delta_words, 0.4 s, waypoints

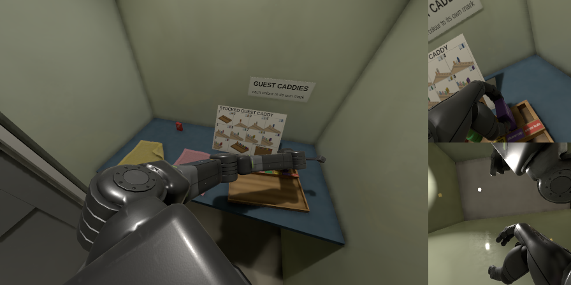R 363 246 -108, 68 -55 48, -54 -82 -17, 50, tips 15 14 124, 24 79 125, 6 80 125, -10 40 66, -22 39 59. L 397 608 496, 22 97 12, -12 15 -98, 41, tips 15 -18 124, 24 -75 125, 7 -74 125, -10 -43 56, -22 -42 51. Base. Head 48 43. Camera 689, 0 68 74, 100 0 0

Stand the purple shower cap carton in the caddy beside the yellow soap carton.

R right 0t500500500i500500499r500500500l500500500 L left 1 down 4 near 4 tipaway 4 close 14t501488498i499506499m500505499r500501501l500500500 B500500500
